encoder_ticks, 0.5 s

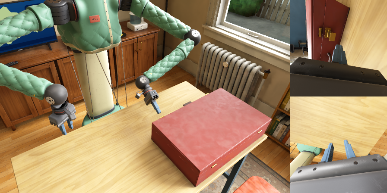R joints 83 73 -97 110 83 -78 11, 655 -487 192, 0 0 -100, 45 -89 0, 33. L joints 64 33 -103 113 -3 -77 12, 721 21 75, 86 -5 -50, -50 0 -86, 0. Torso joints 763. Base. Camera 1410 -603 939, -62 47 -63, 60 80 1
2987,2884,947,3301,2994,1156,2170,33,2781,2425,872,3336,2016,1172,2181,0,763,0,0,2048

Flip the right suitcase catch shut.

2988,2884,947,3302,2993,1156,2171,33,2767,2391,872,3283,2008,1189,2189,0,764,0,0,2048
